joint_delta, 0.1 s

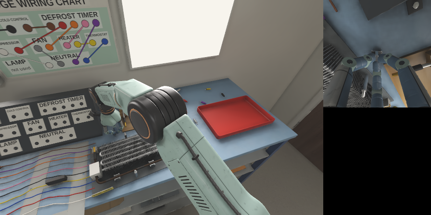R joints -25 46 61 -5 63 82, 560 275 31, 1 1 -100, 58 -81 0, 2, tips 0 -11 147, 7 5 146, -7 3 146. Torso joints 210. Base. Camera 54 185 633, 69 -22 -69, -30 -95 0

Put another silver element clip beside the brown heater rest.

R500501499500500500504t500497500i503501500m497502500 B500500500
